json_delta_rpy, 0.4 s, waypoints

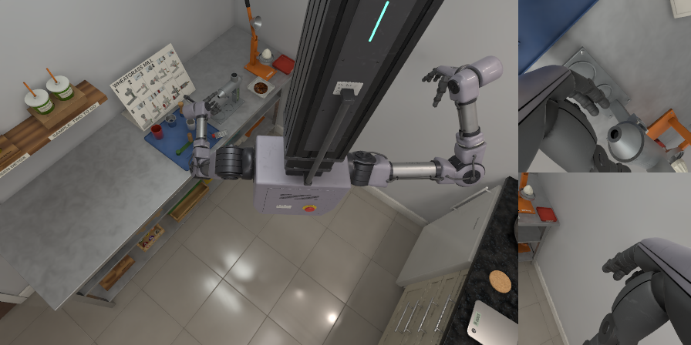R 314 -486 677, 0 0 -100, 100 0 0, 96, tips 15 -12 123, 26 105 124, 5 106 125, -16 106 122, -40 102 103. L 652 345 179, 80 -60 0, -8 -11 99, 73, tips 15 -3 124, 24 -90 126, 5 -91 126, -15 -91 122, -37 -88 109. Base. Camera -467 182 1475, 46 -6 -88, 1 -100 7

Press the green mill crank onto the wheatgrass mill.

{"right": {"position": {"x": 0.1, "y": -0.1, "z": -0.1}, "thumb": {"thumb_x": 0.0, "thumb_y": 0.1, "thumb_z": 0.0}, "index": {"index_x": 0.0, "index_y": -0.1, "index_z": 0.0}, "ring": {"ring_x": 0.0, "ring_y": -0.1, "ring_z": 0.0}}, "left": {"position": {"x": -6.3, "y": 4.9, "z": 3.4}, "rotation": {"roll": -0.1, "pitch": -0.2, "yaw": -0.2}, "thumb": {"thumb_x": -0.1, "thumb_y": 0.4, "thumb_z": 0.6}, "index": {"index_x": 0.1, "index_y": -0.9, "index_z": 0.0}, "middle": {"middle_x": 0.0, "middle_y": 0.2, "middle_z": 0.0}, "ring": {"ring_x": 0.0, "ring_y": -0.2, "ring_z": 0.0}, "little": {"little_x": -0.2, "little_y": -1.7, "little_z": -0.1}}}
